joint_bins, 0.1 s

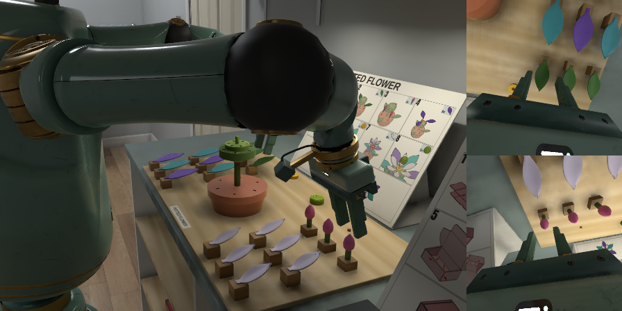R joints 116 59 -118 115 98 -76 80, 510 -290 94, 29 0 -96, -1 100 0, 36. L joints 105 19 -114 60 147 -105 68, 571 178 80, -26 1 -96, 0 100 1, 47. Torso joints 278. Base. Camera 97 -823 434, 34 88 -32, 93 -36 -1

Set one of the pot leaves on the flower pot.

128 128 128 128 128 128 128 82 128 128 128 127 128 128 128 108 128 128 128 128
